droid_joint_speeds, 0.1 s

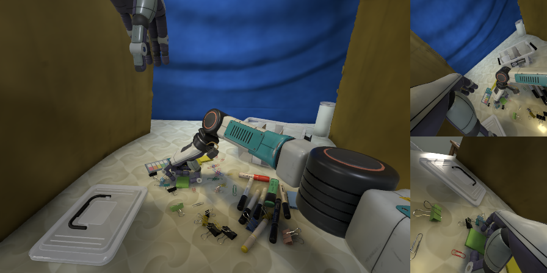R joints 99 -1 -84 37 113 -66 -56, 692 114 3, 0 0 -100, 5 100 0, 25, tips 16 18 106, 16 79 105, 6 36 86, -9 31 78, -18 32 70. L joints 142 39 -83 98 92 -97 59, 542 121 363, 0 0 -100, -100 0 0, 93, tips 15 10 122, 21 -103 119, 4 -105 123, -13 -106 119, -28 -102 98. Torso joints 187. Camera 203 7 375, 91 7 -40, 8 -100 0

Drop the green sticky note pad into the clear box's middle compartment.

[-0.03, -0.01, 0.00, -0.02, -0.01, 0.01, -0.02, 0.73, 0.000, 0.000, 0.000, 0.000, 0.000, 0.000, 0.000, 0.000, 0.000, 0.000, 0.000, 0.000, 0.000, 0.000, 0.000, 0.00, 0.00, 0.00, 0.00, 0.00, 0.00, 0.00, 0.00, 0.000, 0.000, 0.000, 0.000, 0.000, 0.000, 0.000, 0.000, 0.000, 0.000, 0.000, 0.000, 0.000, 0.000, 0.000, 0.000]
